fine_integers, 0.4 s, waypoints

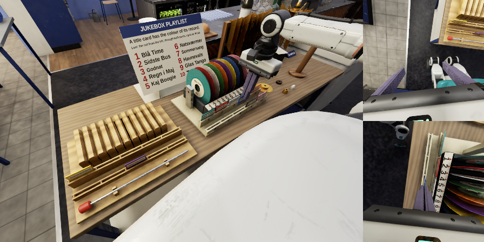R 326 -571 905, 0 1 -100, 99 -10 0, 2. L 270 280 1062, 0 0 -100, 12 -99 0, 128. Base. Head -41 49. Camera 129 -51 1297, 50 -43 -75, -65 -76 0
32567,-57100,90480,-23322,-21002,-131,172,26999,27972,106201,-31346,-1861,5,12800,0,0,0,-7095,8484

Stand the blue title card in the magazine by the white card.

32443,-57409,86063,-23316,-21015,-22,0,27007,27995,106209,-31341,-1861,12,12800,-1,-3,-3,-7089,8463
